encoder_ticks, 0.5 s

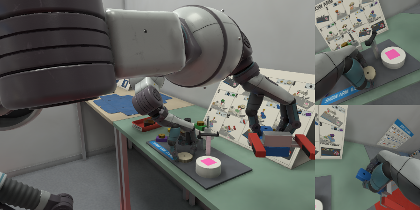R joints -20 115 59 110 67 -71 72, 773 -405 196, 0 0 -100, 91 -41 0, 29, tips 21 33 153, 29 83 154, 6 83 154. L joints 139 13 -116 119 53 -78 134, 643 -136 21, 6 -17 -98, -96 -26 -2, 35, tips 22 -19 153, 22 -93 154, 8 -55 87. Torso joints 284. Base. Camera 332 -915 458, 25 93 -28, 96 -26 -2
1815,3353,2719,3294,2815,1239,2864,29,21,33,153,29,83,154,6,83,154,3635,2193,727,3397,2646,1157,3577,35,22,-19,153,22,-93,154,8,-55,87,284,0,0,2048

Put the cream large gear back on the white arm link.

1814,3354,2718,3295,2814,1237,2864,15,25,71,139,29,58,145,6,68,148,3678,2209,761,3409,2698,1147,3547,19,23,-30,152,23,-85,153,9,-55,80,286,0,0,2048
